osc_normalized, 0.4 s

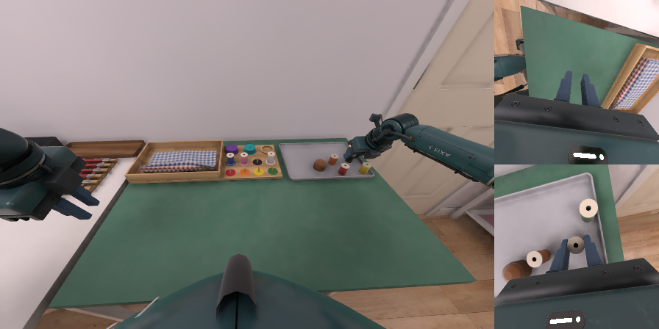R 601 -434 36, 50 0 -87, 1 -100 1, 27. L 317 312 152, 15 0 -99, 99 0 15, 18. Base. Camera 113 -4 438, 75 -3 -66, -4 -100 0

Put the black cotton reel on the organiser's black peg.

[0.001, 0.041, 0.296, 0.000, 0.000, 0.000, 0.56, 0.000, 0.000, 0.000, 0.000, 0.000, 0.000, 0.67, 0.000, 0.000, 0.000]
